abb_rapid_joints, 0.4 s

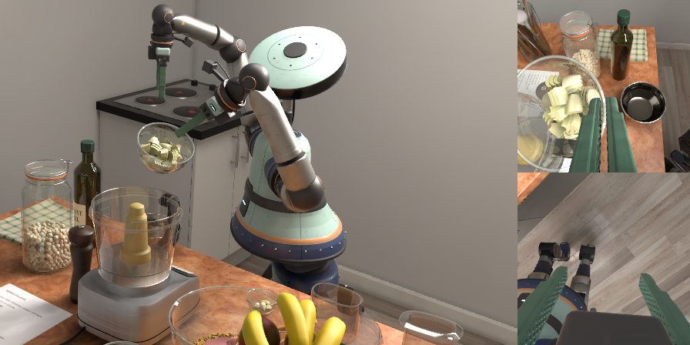R joints 163 24 -138 69 -31 110 -153, 382 -232 1310, 0 0 -100, 0 -100 0, 80. L joints 148 67 -86 77 -62 104 -6, 389 367 1375, 60 -44 -67, -57 -82 2, 5. Torso joints 338. Camera 601 1964 1901, -23 -91 -36, -97 21 8
T_ROB_R: MoveAbsJ [163.1,24.2,-138.3,69.3,-31.2,110.4,-153.2], vmax, fine, tool0;
T_ROB_R: g_MoveTo 80.0;
T_ROB_L: MoveAbsJ [148.4,67.2,-86.4,77.2,-61.5,103.5,-6.2], vmax, fine, tool0;
T_ROB_L: g_MoveTo 5.0;
Set_torso [338.0];

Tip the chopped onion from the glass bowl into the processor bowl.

T_ROB_R: MoveAbsJ [163.2,24.2,-138.3,69.3,-31.2,110.5,-153.2], vmax, fine, tool0;
T_ROB_L: MoveAbsJ [141.6,66.3,-90.0,65.1,-62.6,89.5,-13.0], vmax, fine, tool0;
T_ROB_L: g_MoveTo 0.0;
